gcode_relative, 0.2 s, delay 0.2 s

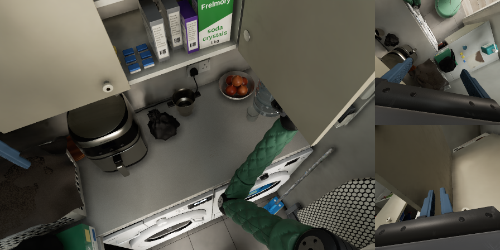R 307 -657 1532, 37 4 93, -46 -86 22, 13. L 638 -74 1791, 0 0 -100, 0 100 0, 110. Camera 350 -119 2088, 26 -45 -86, -92 -39 -7

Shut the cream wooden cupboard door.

T1 G91 G1 X24.3 Y20.6 Z-0.6
T2 G91 G1 X0.2 Y0.1 Z0.0
